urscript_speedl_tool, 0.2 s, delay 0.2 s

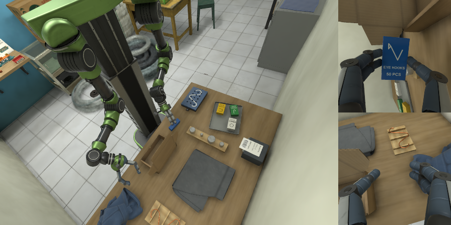R -352 920 215, 54 64 -54, -71 0 -71, 60, tips 0 -39 145, 12 38 146, -12 38 146. L -126 945 551, 43 34 -84, -13 94 31, 45, tips 0 32 145, 12 -31 146, -12 -31 146. Base. Camera 1873, -13 82 56, 99 16 0

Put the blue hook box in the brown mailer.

speedl(in_tool([0.000, 0.000, 0.000, 0.00, 0.00, 0.00]), a=5) # right
rq_move(134) # right
set_thumb([0.000, 0.000, 0.000]) # right
set_index([0.000, 0.000, 0.000]) # right
set_middle([0.000, 0.000, 0.000]) # right
speedl(in_tool([0.146, 0.023, 0.026, -0.15, -0.61, -1.32]), a=5) # left
rq_move(194) # left
set_thumb([0.000, 0.000, 0.000]) # left
set_index([0.000, 0.000, 0.000]) # left
set_middle([0.000, 0.000, 0.000]) # left
set_base([0.000, 0.000, 0.00])
